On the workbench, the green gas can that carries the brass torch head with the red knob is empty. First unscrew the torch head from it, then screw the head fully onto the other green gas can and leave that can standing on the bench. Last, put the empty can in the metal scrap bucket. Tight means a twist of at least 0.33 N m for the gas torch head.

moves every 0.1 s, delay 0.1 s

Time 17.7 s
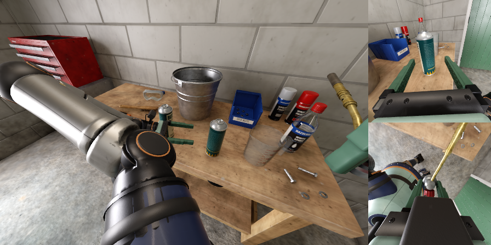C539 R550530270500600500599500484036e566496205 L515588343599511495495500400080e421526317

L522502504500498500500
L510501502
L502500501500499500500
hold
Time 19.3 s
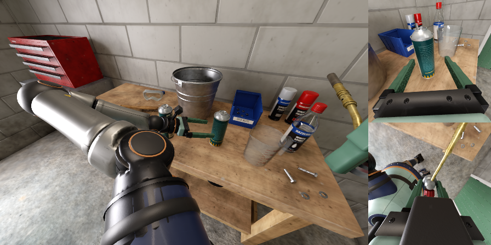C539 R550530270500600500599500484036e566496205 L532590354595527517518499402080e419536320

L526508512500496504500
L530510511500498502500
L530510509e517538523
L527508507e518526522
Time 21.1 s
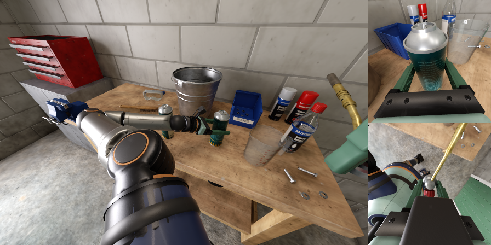C539 R550530270500600500599500484036e566496205 L551596361592532523524500403065e427563333

L499475478500510500500
L498484462501515499500
L498490451501519499500
L500493444500523500500
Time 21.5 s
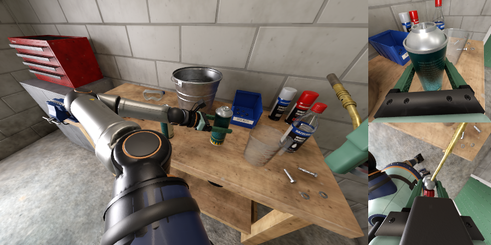C539 R550530270500600500599500484036e566496205 L550587352594532510510500401065e427544334

L503494441500525500500
L504493441500527500500
R500500502500504500500 L503491443500527500500
R500500504500511500500 L503490445500527500500
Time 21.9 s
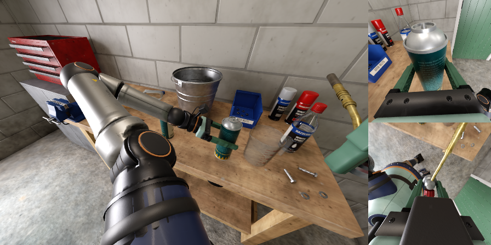C539 R550530270500600500599500484036e566496205 L551584327592532475474500403065e435528337

R501500507500518500500 L503487446500527500500
R501501509501523500500 L503485446500527500500
R501502509501524500500 L504483448500525500500e530497518
R502501509501524500500 L504482451500524500500e532501518
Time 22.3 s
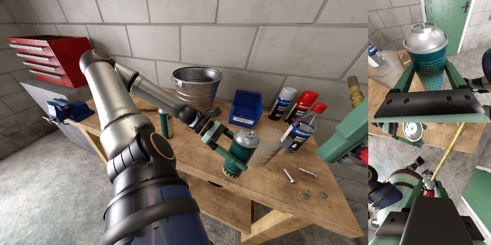C539 R550531272500600500592500461036e564495207 L552579303574532441438500422065e446524344

R502501508500521500500 L503483457500521500500e529507517
R501501507500517500500 L503484465500516499500e525509514
R500500506500515499500 L503485472500512499500
R500501505500514499500 L503486473500511499500
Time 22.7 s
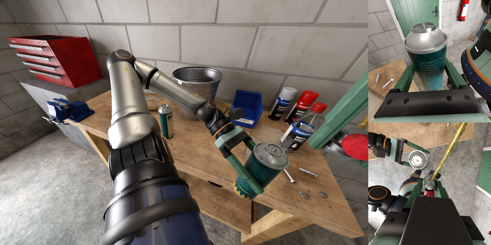C539 R551531276500600500575500434036e561494209 L553572284552532421417499445065e459525351

R501501505500512500500 L504486475500510499500e524504509
R501500504501510500500 L504487479500508500500e522498505
R500500502501506500500 L502491487500504500500
R500500500500503500500 L501495494500502499500
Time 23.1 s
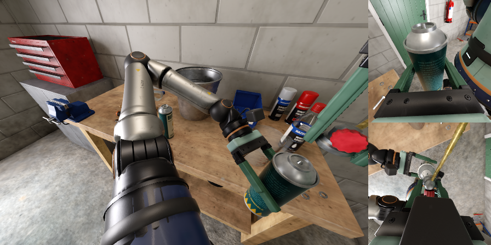C539 R551532278500600500562500421036e559494211 L554567273540532414409499458065e469526355

hold
R500500501
hold
hold
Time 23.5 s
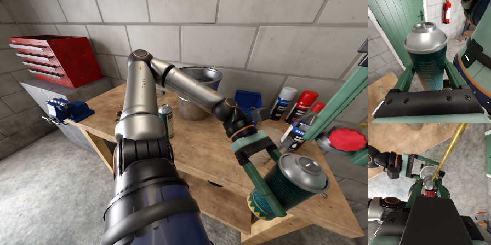C539 R551532278500600500559500420036e559494211 L554566272538532413408500460065e470525355

R499509499501500499500
R498518498501500498500e505498491
R498521498501500498500e505498491
R498518499
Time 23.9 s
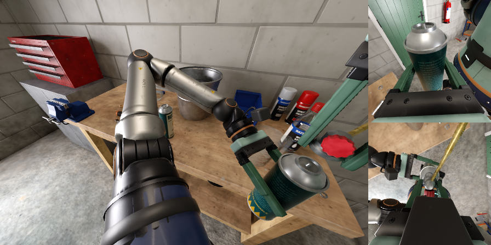C539 R551536278501600501559500420036e560494210 L554566272538532413409500460065e470525355

R499514499
R500510499
R500505500
R499502500501500500500
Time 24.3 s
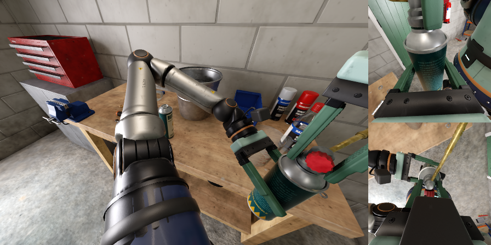C539 R550542278502600501559500420036e562494208 L554566272538532413409500460065e470526355

hold
hold
R499500501500506500504
R499500501500513500500
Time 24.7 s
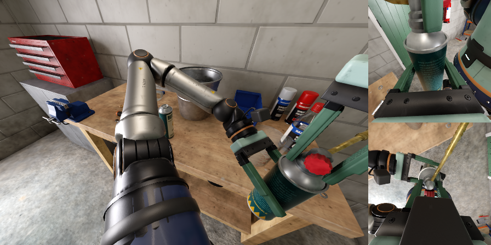C539 R550543278502600502559500420036e563494208 L554566272538532413409500460065e470525355

R499500501500517500500
R500501501500518500500
R500501501500519500500
R500500501500520500500e492495499
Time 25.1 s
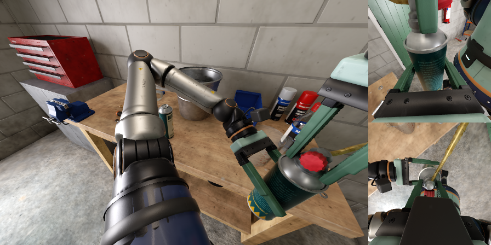C539 R550543278503600501540500408036e561493208 L554566272538531413409500460065e470526355

R499500501500520500500
R499500501501520499500
R500501501500520499500 L500499500
R500501501500519500500
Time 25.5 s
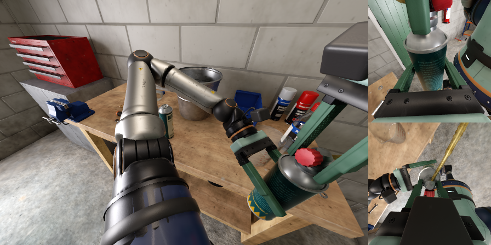C539 R550543279503600500510500401036e557492208 L554566272538531413409500460065e470526355

R500501501500519500500
R500501501501519500500e492496500
R500500501501520500500
R500500501501520500500
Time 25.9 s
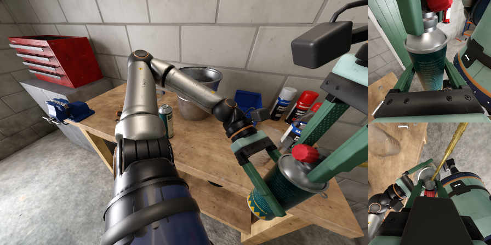C539 R550543279503600499481500402036e554490209 L554566272538532413409500460065e470526355

R500501501500519500500
R500501501500519500500
R500501501501519500500
R501500501501519500500
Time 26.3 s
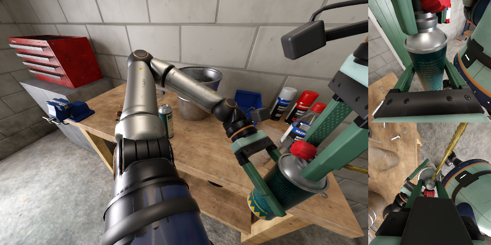C539 R550543279503600498453500412036e552489210 L554566272538531413408500460065e470526355

R501500501501520500500e491496501
R501501501500520499500e495498501
R500501501500519499500
R501501501501517499500
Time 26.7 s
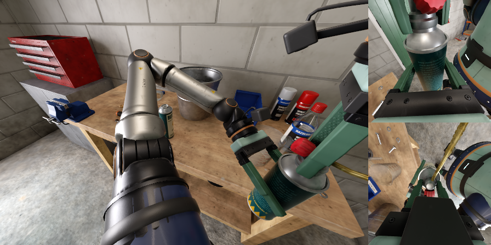C539 R550543280502600498430500429036e550489210 L554566272538532413408500460065e471525355

R501500501501515500500
R501500500500514500500
R501500500500513500500
R501501500500511500500e504502500
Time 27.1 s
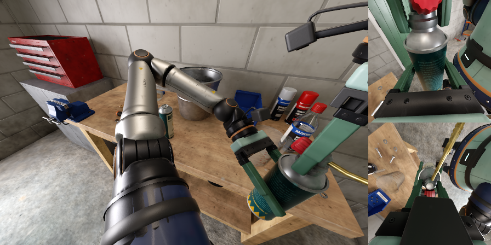C539 R551543280501600497416500446036e549489211 L554566272537532413408500461065e471525355

R500500501501507500500
hold
hold
hold
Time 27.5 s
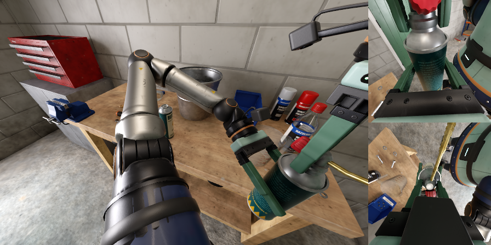C539 R551543280501600497411500454036e550489210 L554566272537531413408500460065e471526355

R500501500500503499490
R500501500500504499500
R500500500500505500500
R501500500500506500500
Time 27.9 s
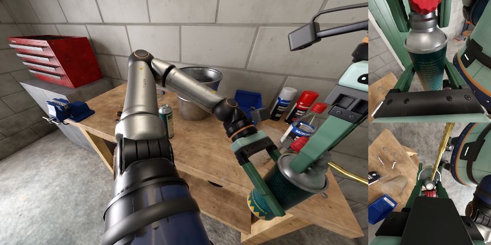C539 R551543280502600497410500456035e549489211 L554566272537531413408500461065e471526355

hold
hold
hold
R500501500500502500523
hold
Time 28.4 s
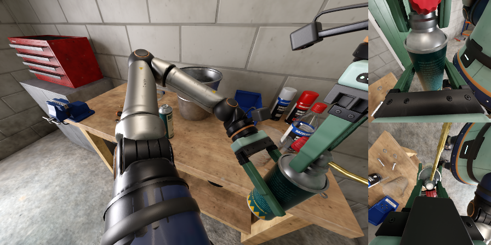C539 R551543280501600497409500459035e549489211 L554566272537532413408500461065e471525355

hold
hold
hold
hold
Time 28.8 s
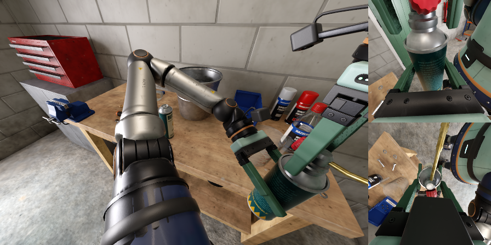C539 R551543280501600497408500461058e549489211 L554566272538532413409500460065e470525355

R500491500
R500475500
R502463494
R505462485
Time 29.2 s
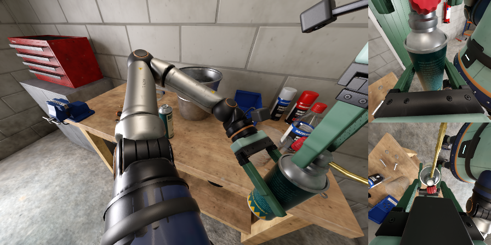C539 R551536280501600497408500461058e548489211 L554566272538532413409500460065e470525355

R511469472
R516480460
R519487453e510488455 L502500508500497500500
R519489452e508491454 L505502522500493500500
